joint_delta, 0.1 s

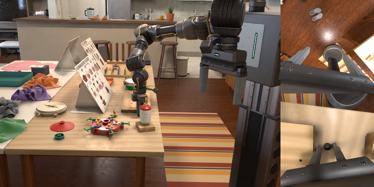R joints 66 71 -103 115 -59 -22 143, 342 -433 15, 0 0 -100, 23 97 0, 38. L joints 124 33 -113 97 -84 27 150, 544 295 369, 0 0 -100, 0 -100 0, 110. Torso joints 796. Base. Camera 1104 792 597, -50 -81 -31, -85 52 2

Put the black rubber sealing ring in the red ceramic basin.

R499500500501500498501462 B500500500
